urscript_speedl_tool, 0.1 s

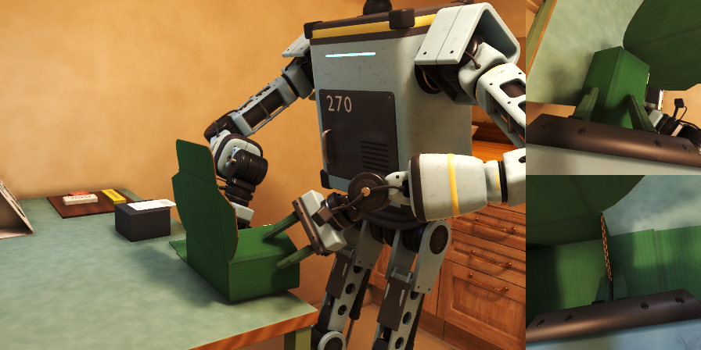R -102 386 1056, -35 91 -23, -54 0 84, 3. L 33 312 878, -77 59 22, -39 -72 58, 53. Base. Camera 1205, 0 19 98, 100 -2 0

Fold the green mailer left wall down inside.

speedl(in_tool([0.000, 0.000, 0.000, 0.00, 0.00, 0.00]), a=5) # right
rq_move(255) # right
speedl(in_tool([-0.007, 0.001, 0.053, 0.66, 0.05, 0.41]), a=5) # left
rq_move(132) # left
set_base([0.000, 0.000, 0.00])
